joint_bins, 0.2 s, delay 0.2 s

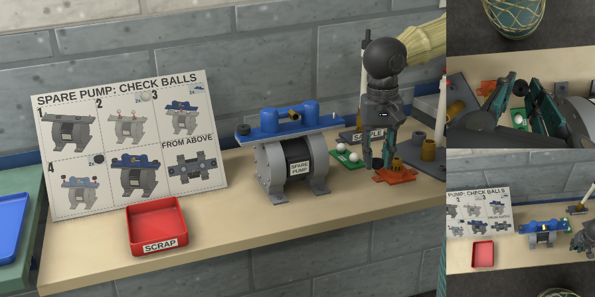R joints 112 31 79 128 106 80 -65, 506 15 891, 0 -1 -100, 37 93 -1, 29. Torso joints 484. Camera -312 551 1406, 87 -19 -45, -25 -96 -8

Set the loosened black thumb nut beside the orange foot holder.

125 127 123 131 122 124 148 42 128
